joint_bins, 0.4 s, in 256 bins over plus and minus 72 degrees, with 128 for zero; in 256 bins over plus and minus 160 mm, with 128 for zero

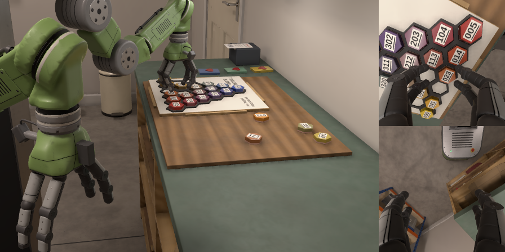R joints 7 -38 75 80 110 160 12, 391 -237 148, 0 0 -100, 0 100 0, 126, tips 18 -74 147, 18 74 147, -18 74 147, -18 -74 147. L joints 83 4 21 89 118 148 95, 126 607 70, -3 2 -100, -52 -85 0, 51, tips 18 34 147, 18 -33 146, -18 -34 147, -18 34 147. Torso joints 792. Base. Camera 811 -674 554, -41 82 -40, 89 45 2

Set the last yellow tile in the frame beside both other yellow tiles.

128 128 128 128 128 128 128 255 128 128 128 128 128 128 128 128 128 128 128 128 99 131 126 126 130 118 120 103 128 128 128 128 128 128 128 128 128 128 128 128 128 128 128 128
